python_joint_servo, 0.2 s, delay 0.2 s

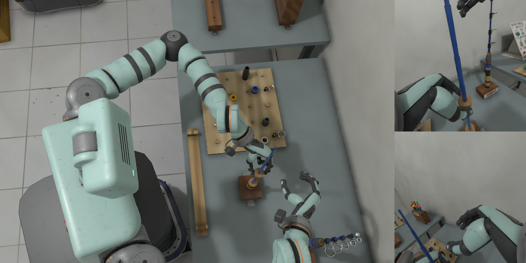R joints 80 97 -54 121 114 -31 80, 516 -174 410, 4 87 -50, 100 -5 -1, 38, tips 13 14 104, 18 65 105, 3 65 106. L joints 86 40 -66 109 74 -60 100, 488 -95 241, -21 -54 -82, -93 36 0, 14, tips 13 -20 104, 13 -58 105, 5 -37 57. Torso joints 178. Base. Camera 225 -274 1305, 12 32 -94, 93 -37 0
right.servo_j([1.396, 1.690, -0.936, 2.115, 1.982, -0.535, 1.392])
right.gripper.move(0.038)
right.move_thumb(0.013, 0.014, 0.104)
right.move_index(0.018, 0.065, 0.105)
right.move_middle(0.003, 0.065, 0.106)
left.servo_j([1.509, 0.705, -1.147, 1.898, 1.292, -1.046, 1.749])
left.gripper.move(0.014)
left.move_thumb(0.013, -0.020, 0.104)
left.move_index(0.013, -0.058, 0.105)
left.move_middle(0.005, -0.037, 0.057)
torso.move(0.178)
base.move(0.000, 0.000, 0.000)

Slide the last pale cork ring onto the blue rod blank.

right.servo_j([1.396, 1.690, -0.936, 2.115, 1.982, -0.534, 1.391])
right.move_middle(0.003, 0.065, 0.105)
left.servo_j([1.315, 0.630, -1.201, 1.822, 1.053, -0.933, 1.687])
left.gripper.move(0.000)
left.move_thumb(0.015, -0.025, 0.103)
left.move_index(0.013, -0.054, 0.104)
left.move_middle(0.005, -0.037, 0.056)
